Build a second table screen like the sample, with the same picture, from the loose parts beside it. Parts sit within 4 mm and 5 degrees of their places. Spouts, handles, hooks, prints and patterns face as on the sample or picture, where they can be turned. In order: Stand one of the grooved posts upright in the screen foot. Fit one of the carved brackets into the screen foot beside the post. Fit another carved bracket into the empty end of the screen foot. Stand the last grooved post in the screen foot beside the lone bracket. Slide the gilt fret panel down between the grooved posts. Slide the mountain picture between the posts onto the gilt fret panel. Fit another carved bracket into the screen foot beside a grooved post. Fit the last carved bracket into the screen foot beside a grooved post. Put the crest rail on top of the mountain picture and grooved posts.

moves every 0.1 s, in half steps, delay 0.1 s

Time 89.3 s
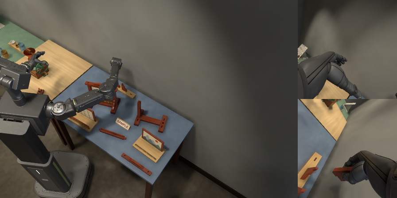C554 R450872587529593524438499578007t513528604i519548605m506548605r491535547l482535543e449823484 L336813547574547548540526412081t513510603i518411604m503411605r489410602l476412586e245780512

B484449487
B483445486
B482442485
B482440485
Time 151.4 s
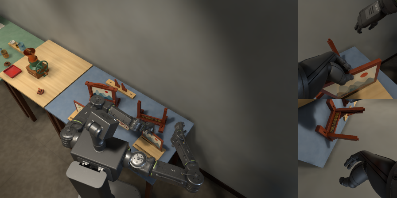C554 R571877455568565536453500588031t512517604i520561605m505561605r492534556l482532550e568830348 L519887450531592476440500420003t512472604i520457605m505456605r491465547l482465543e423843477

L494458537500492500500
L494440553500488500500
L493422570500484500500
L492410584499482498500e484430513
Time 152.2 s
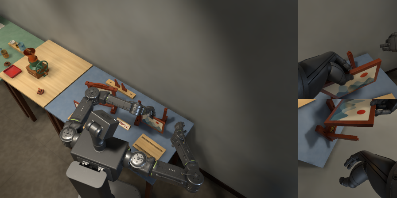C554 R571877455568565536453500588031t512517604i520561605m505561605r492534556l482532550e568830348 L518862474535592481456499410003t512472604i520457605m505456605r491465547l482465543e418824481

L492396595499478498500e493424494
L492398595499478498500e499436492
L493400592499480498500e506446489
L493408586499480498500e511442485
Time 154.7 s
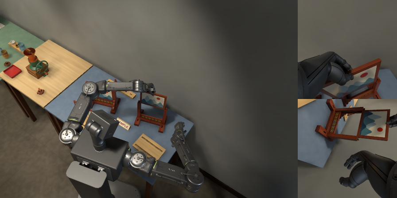C554 R571877455568565536453500588031t512517604i520561605m505561605r492534556l482532550e568830348 L518844503540591488476498403003t512472604i520457605m505456605r492464547l482465543e418811479

hold
hold
hold
L495506498
L495518498
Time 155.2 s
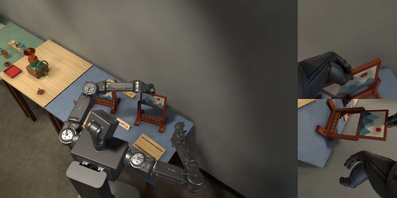C554 R571877455568565536453500588031t512517604i520561605m505561605r492534556l482532550e568830348 L518845503540591488476498403003t512472604i520457605m505456605r492464547l482465543e418811479

L495536498
L497552497t508460475i493524485e502520504
L497564497
L496570495
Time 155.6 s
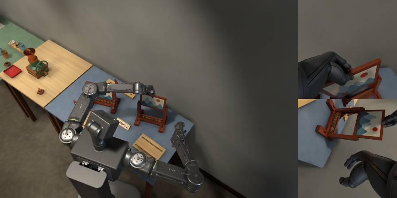C554 R571877455568565536453500588031t512517604i520561605m505561605r492534556l482532550e568830348 L518852503540591488476498403003t513472604i520457605m505456605r492464547l482465543e418815480

L494572496
L494574496
L495574498
L497574497e509536501
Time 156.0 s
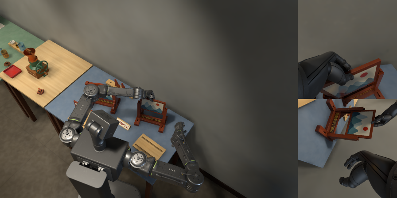C554 R571877455568565536453500588031t512517604i520561605m505561605r492534556l482532550e568830348 L518864503540591488476498403003t513472604i520457605m505456605r492464547l482465543e418821481

L497570497500498500500
L496562495
L496548495
L497536497
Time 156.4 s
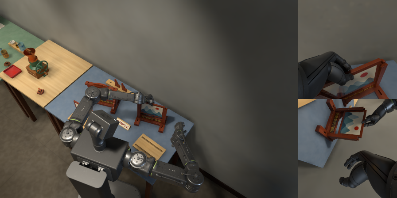C554 R571877455568565536453500588031t512517604i520561605m505561605r492534556l482532550e568830348 L518877503540591488477498403003t513472604i520457605m505456605r492464547l482465543e419827481

L497520499
L497510499
hold
L495502498
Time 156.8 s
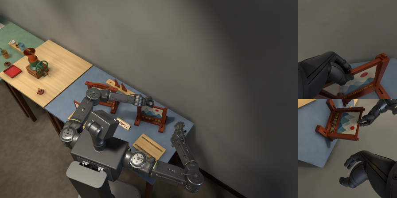C554 R571877455568565536453500588031t512517604i520561605m505561605r492534556l482532550e568830348 L518880503540591488477498403003t513472604i520457605m505456605r492464547l482465543e419829481

hold
hold
hold
R490490502500498500500 L497502499t504477491i496513493m499510494
R480482504500494500500 Lt499500500i500501500m500501500
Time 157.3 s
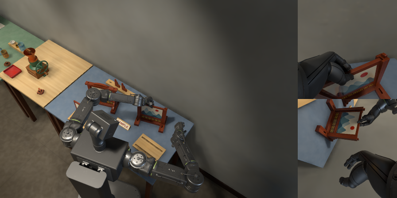C554 R571877455567565536453500588031t512517604i520561605m505561605r492534556l482532550e568830348 L517880503540591488477498403004t513473604i521457605m504456605r492464547l482465543e419829481

R465466509500488500500 L497500499t500501500i499499500m501499500
R452452514500484500500 Lt499501499i497497500m501498500
R438438518500478500500 Lt500501499m500498499
R427426522500474500500 Li500497500m500497500
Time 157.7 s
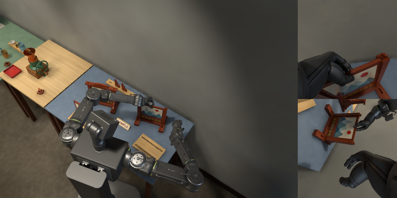C554 R564870457564565541446500584031t512517604i520561605m505561605r492534556l482532550e568829349 L517881503540591488477497403009t513476604i520455605m505454605r492464547l482465543e419829481

R421420523502470499500 L497496499t500506500i500489500m500490500r500502502l500501503
R419418524502470499500 L495492498t500509500i500486500m500487500r500501503
R424426521500472500500 L495482498t500506501r500502506l500502505
R432434520500476500500 L493470499499500498500t500502500
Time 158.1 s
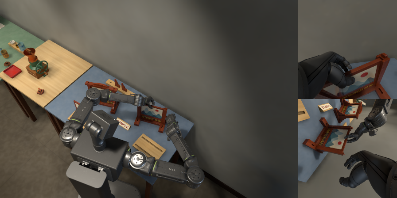C554 R551857462557564551432500574031t512517604i520561605m505561605r492534556l482532550e569827354 L517880503540591488477498403028t513483604i520442605m505442605r492465550l482466546e419828481

R448450516500482500500 L493454499499500492500r500500503l500500502
R463464509500488500500 L491440499496500486500r500500502l501500501e476474506
R478480505500492500500 L492428501494500476500t500499500r500500502l501500501
L494422501491500469500
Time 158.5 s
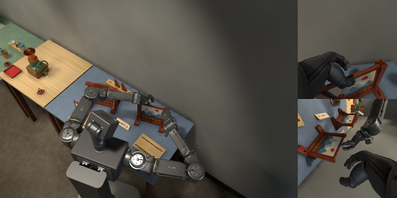C554 R544850464552565556426501568031t512517604i520561605m505561605r492534556l482532550e570826358 L517871503546588487477497403029t513482604i520440605m505440605r492466554l482467548e415825482

L496420500489500463500l500500502
L496420500489500459500
L497426499490500461500l500500501
L497436499491500463500
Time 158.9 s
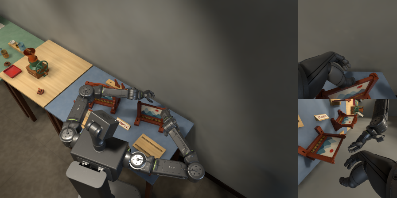C554 R543850464551565556426501567031t512517604i520561605m505561605r492534556l482532550e570826358 L517857503564575482476496403029t513481604i520440605m505440605r492466555l482467550e407825483

R497498497 L497450497492500471500
L497466497494500481500e486500502
L497480499497500488500
L497490499
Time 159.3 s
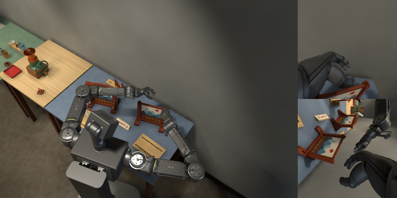C554 R543850464551565556426501567031t512517604i520561605m505561605r492534556l482532550e570826358 L517850503573565479476496403029t513481604i520440605m505440605r492466555l482467550e404826484

hold
hold
hold
B501502500
B502509500
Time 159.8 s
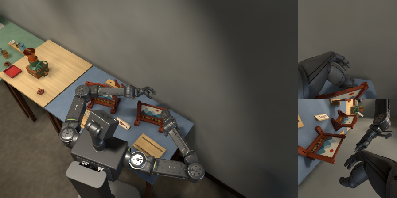C554 R543850464551565556426500567031t512517604i520561605m505561605r492534556l482532550e570826358 L517850503574564479476496403029t513481604i520440605m505440605r492466555l482467550e403826484

B505520500
B507531500
B510540500
B512548500
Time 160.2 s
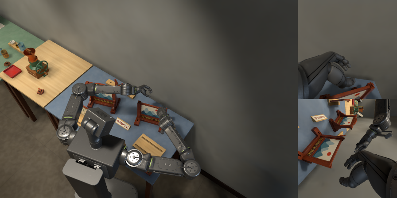C554 R533850471551565556426500567031t512517604i520561605m505561605r492534556l482532550e560825366 L507850510574564479476496403029t513481604i520440605m505440605r492466555l482467550e392826491

B514554500
B514559500
B515563500
B516565500
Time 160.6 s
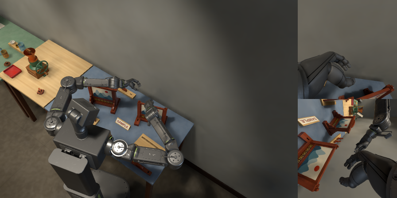C554 R511850485551565556426500567031t512517604i520561605m505561605r492534556l482532550e538825379 L485850524574564479476496403029t513481604i520440605m505440605r492466555l482467550e371826505

B516566501
B516564501
B515561500
B514556500
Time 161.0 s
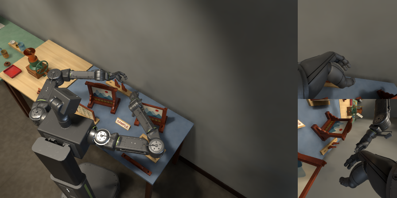C554 R486850502551565556426501567031t512517604i520561605m505561605r492534556l482532550e514826395 L460850540574564479476496403029t513481604i520440605m505440605r492466555l482467550e347826521

B512549500
B510541500
B508533500
B506523500
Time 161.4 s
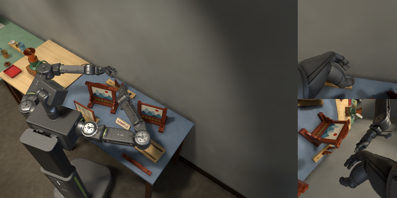C554 R470850512552565556426501567031t512517604i520561605m505561605r492534556l482532550e498826405 L444850550574564479476496403029t513481604i520440605m505440605r492466555l482467550e331826531

B503513500
hold
hold
hold
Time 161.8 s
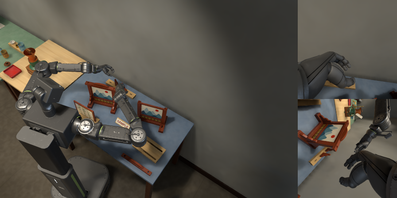C554 R468850513551565556426501567031t512517604i520561605m505561605r492534556l482532550e495826407 L442850552574564479476496403029t513481604i520440605m505440605r492466555l482467550e328826533

hold
hold
hold
hold
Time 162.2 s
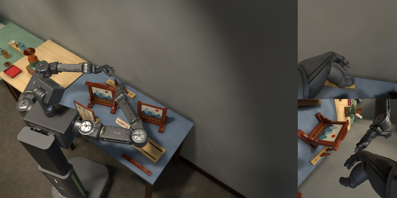C554 R468850513551565556426501567031t512517604i520561605m505561605r492534556l482532550e495825407 L442850552574564479476496403029t513481604i520440605m505440605r492466555l482467550e328826533

hold
hold
hold
hold
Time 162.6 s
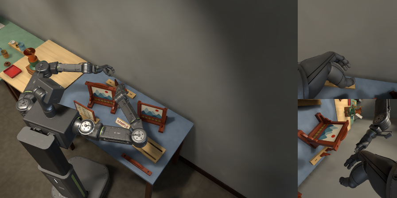C554 R468850513551565556426500567031t512517604i520561605m505561605r492534556l482532550e495826407 L442850552574564479476496403029t513481604i520440605m505440605r492466555l482467550e328826533

L484498498
L468498496
L441498495
L414498493
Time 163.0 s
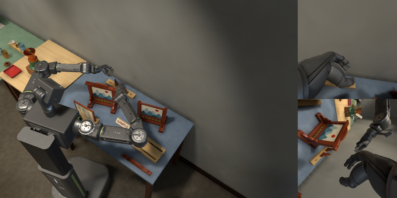C554 R468850513551565556426500567031t512517604i520561605m505561605r492534556l482532550e495826407 L438850552574564479476496403029t513481604i520440605m505440605r492466555l482467550e324826533

L388498493e395500494
L371498492e379498486
L361498490e368498476
L356500489e365498464
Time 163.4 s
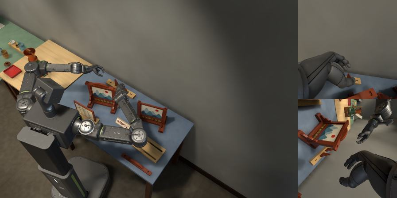C554 R468850513551565557426500567031t512517604i520561605m505561605r492534556l482532550e495825407 L418850551574564480476496403029t513481604i520440605m505440605r492466555l482467550e304826531

L356500489e362496452
L356500489
L356498489
L358498488
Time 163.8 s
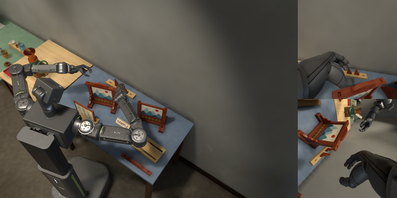C554 R468850513551565557426500567031t512517604i520561605m505561605r492534556l482532550e495825407 L394850550574564480476496403029t513481604i520440605m505440605r492466555l482467550e281826523

L365498490
L379498491
L404498493
L430500493
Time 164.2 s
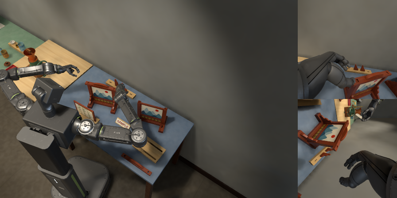C554 R467850513551565557426501567031t512517604i520561605m505561605r492534556l482532550e495825407 L373850549574564479476496403029t513481604i520440605m505440605r492466555l482467550e264826509

L459500496
hold
hold
hold
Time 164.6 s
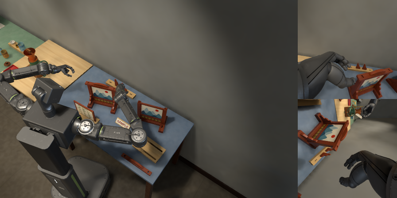C554 R468850513551565556426501567031t512517604i520561605m505561605r492534556l482532550e495825407 L368850549574564479476496403029t513481604i520440605m505440605r492466555l482467550e261826505

L499498498
hold
hold
hold
L501500497
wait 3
L499498498
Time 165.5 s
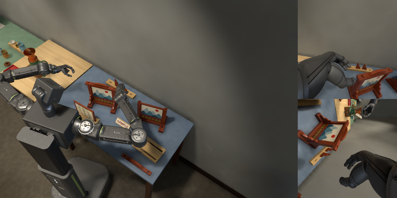C554 R468850513551565556426501567031t512517604i520561605m505561605r492534556l482532550e495825407 L368850549574564479476496403029t513481604i520440605m505440605r492466555l482467550e261826505

R500498504500504504500
R502496521498510516500
R502494547500522535500e508500551
R497492575498534557500e508506581
R489492602498546581500e506518606
